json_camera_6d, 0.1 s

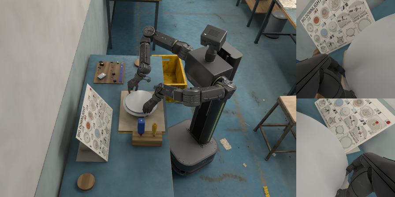R -111 -48 1833, -5 68 73, -86 34 -37, 19, tips 12 17 104, 13 62 106, 5 37 63, -9 34 55, -18 33 50. L -2 86 1715, -5 68 73, 86 -34 38, 19, tips 12 -17 105, 13 -62 105, 6 -36 62, -8 -33 55, -18 -33 50. Base. Camera 1410, 5 -68 -74
{"right": {"position": [-0.111, -0.048, 1.833], "rotation": [0.502, 0.654, -0.566, -0.863, 0.339, -0.374], "gripper": 0.019, "thumb": [0.012, 0.017, 0.104], "index": [0.013, 0.062, 0.106], "middle": [0.005, 0.037, 0.063], "ring": [-0.009, 0.034, 0.055], "little": [-0.018, 0.033, 0.050]}, "left": {"position": [-0.002, 0.086, 1.715], "rotation": [-0.508, -0.648, 0.567, 0.860, -0.345, 0.376], "gripper": 0.019, "thumb": [0.012, -0.017, 0.105], "index": [0.013, -0.062, 0.105], "middle": [0.006, -0.036, 0.062], "ring": [-0.008, -0.033, 0.055], "little": [-0.018, -0.033, 0.050]}, "base": [0.000, 0.000, 0.000]}

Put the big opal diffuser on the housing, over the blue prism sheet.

{"right": {"position": [-0.110, -0.047, 1.833], "rotation": [0.504, 0.652, -0.567, -0.862, 0.340, -0.376], "gripper": 0.016, "thumb": [0.019, 0.019, 0.104], "index": [0.014, 0.059, 0.105], "middle": [0.005, 0.037, 0.063], "ring": [-0.009, 0.034, 0.055], "little": [-0.018, 0.033, 0.050]}, "left": {"position": [-0.002, 0.085, 1.715], "rotation": [-0.507, -0.651, 0.565, 0.860, -0.344, 0.376], "gripper": 0.016, "thumb": [0.019, -0.019, 0.104], "index": [0.014, -0.059, 0.105], "middle": [0.006, -0.036, 0.062], "ring": [-0.009, -0.034, 0.055], "little": [-0.017, -0.033, 0.050]}, "base": [0.000, 0.000, 0.000]}
